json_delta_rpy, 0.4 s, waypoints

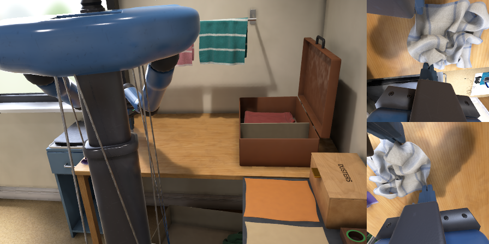R 629 -37 816, 2 7 -100, 85 -53 -2, 2. L 668 86 815, -5 -5 -100, -81 59 1, 2. Base. Camera -1080 -116 1516, 92 -12 -38, -16 -98 -8

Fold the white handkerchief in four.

{"right": {"position": {"x": 0.2, "y": -0.1, "z": 40.5}, "rotation": {"roll": -0.1, "pitch": 0.0, "yaw": 0.0}, "grip": 0.00}, "left": {"position": {"x": 0.3, "y": 0.5, "z": 41.5}, "grip": 0.00}, "base": {"forward": -0.1, "left": 0.1, "turn_left": 0.0}}
